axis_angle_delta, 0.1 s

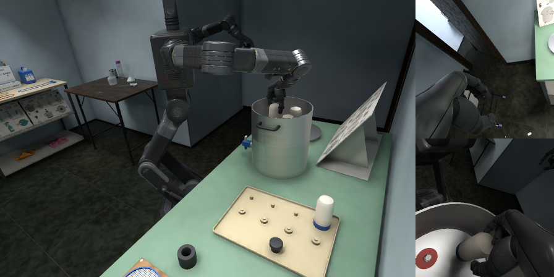R 405 -305 241, 0 -1 -100, -31 95 -1, 38, tips 15 10 124, 15 82 126, 6 43 74, -10 40 66, -21 39 60. L 384 330 340, 0 0 -100, -100 0 0, 26, tips 15 -26 124, 24 -67 125, 6 -67 125, -10 -41 66, -21 -39 60. Base. Camera 143 -1261 641, -3 88 -48, 100 -2 -8

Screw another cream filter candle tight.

right position: 0.0 0.1 0.0; rotation: 0.00 0.00 1.00 30.0; gripper: 3.8; thumb: 0.0 0.0 0.0; index: 0.0 0.1 0.0; middle: 0.0 0.0 -0.1; ring: 0.0 0.0 0.0; little: 0.0 0.0 -0.1
left position: 0.0 0.0 -0.1; rotation: -0.68 0.72 0.13 0.1; gripper: 2.6; thumb: 0.0 0.0 0.0; index: 0.0 -0.1 0.0; middle: 0.0 0.0 0.0; ring: 0.0 0.0 0.0; little: 0.0 0.0 0.0
base: 0.0 0.0 0.0
